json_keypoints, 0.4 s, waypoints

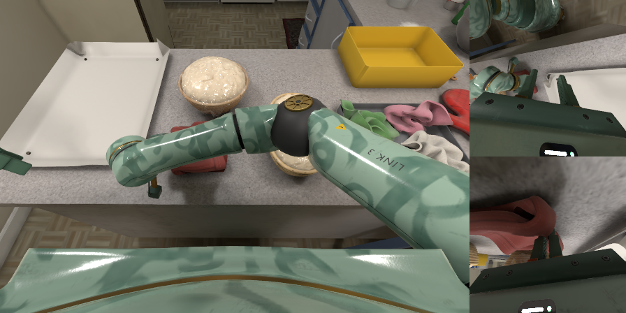R 418 159 22, 62 -10 -78, -5 98 -17, 7. L 275 372 203, 1 -35 -94, 47 83 -30, 40. Base. Head 0 60. Camera 117 0 499, 50 0 -87, 0 -100 0
{"right": {"points": [343.3, 171.2, 115.8, 418.3, 145.5, 24.7, 417.1, 171.7, 20.2]}, "left": {"points": [273.4, 413.9, 315.3, 289.1, 397.0, 193.8, 261.2, 347.5, 211.7]}, "base": [0.0, 0.0, 0.000], "head": [0.002, 1.049]}

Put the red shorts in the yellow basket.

{"right": {"points": [345.8, 165.1, 118.4, 420.2, 142.5, 26.2, 419.2, 166.6, 22.7]}, "left": {"points": [273.7, 414.2, 315.0, 289.3, 397.3, 193.5, 261.4, 347.8, 211.5]}, "base": [0.0, 0.5, 0.000]}
